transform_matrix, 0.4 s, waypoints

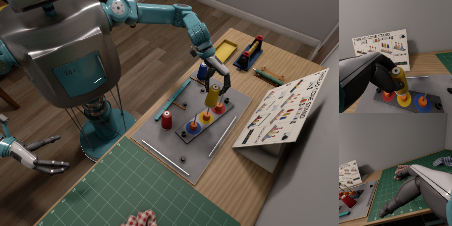R 448 -205 209, 10 86 -50, 99 -12 0, 96, tips 15 -12 123, 21 106 124, 4 106 125. L 564 388 223, 31 -39 -87, -78 -62 0, 34, tips 15 -23 124, 21 -72 125, 4 -73 125. Base. Camera 878 -73 860, -44 33 -84, 59 81 1
right matrix: 0.064 0.993 0.104 0.448 0.498 -0.122 0.859 -0.205 0.865 -0.003 -0.502 0.209; gripper: 0.096; thumb: 0.015 -0.012 0.123; index: 0.021 0.106 0.124; middle: 0.004 0.106 0.125
left matrix: 0.543 -0.781 0.309 0.564 -0.678 -0.624 -0.388 0.388 0.495 0.001 -0.869 0.223; gripper: 0.034; thumb: 0.015 -0.023 0.124; index: 0.021 -0.072 0.125; middle: 0.004 -0.073 0.125
base: 0.000 0.000 0.000

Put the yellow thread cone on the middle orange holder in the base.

left matrix: 0.544 -0.781 0.307 0.564 -0.681 -0.624 -0.384 0.387 0.491 0.000 -0.871 0.153; gripper: 0.019; thumb: 0.018 -0.055 0.113; index: 0.020 -0.048 0.118; middle: 0.004 -0.062 0.122
